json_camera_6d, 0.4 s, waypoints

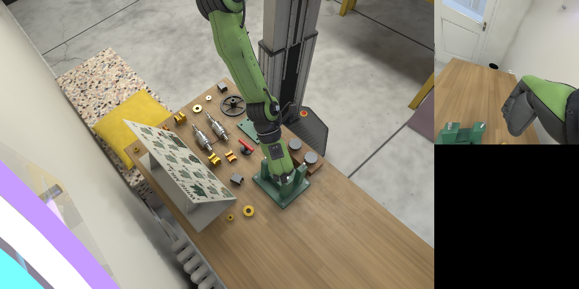R 199 87 859, 23 51 83, 21 81 -55, 0, tips 21 45 80, 18 48 125, 6 44 74, -10 40 66. Base. Camera 1071, -11 -49 -86
{"arm": {"position": [0.199, 0.087, 0.859], "rotation": [0.951, -0.300, -0.075, 0.211, 0.808, -0.550], "gripper": 0.000, "thumb": [0.021, 0.045, 0.080], "index": [0.018, 0.048, 0.125], "middle": [0.006, 0.044, 0.074], "ring": [-0.010, 0.040, 0.066]}, "base": [0.000, 0.000, 0.000]}

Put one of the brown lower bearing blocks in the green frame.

{"arm": {"position": [0.101, 0.074, 0.978], "rotation": [0.932, -0.030, -0.360, -0.177, 0.831, -0.528], "gripper": 0.000, "thumb": [0.022, 0.045, 0.080], "index": [0.018, 0.049, 0.125], "middle": [0.006, 0.044, 0.075], "ring": [-0.010, 0.040, 0.066]}, "base": [0.000, 0.000, 0.000]}
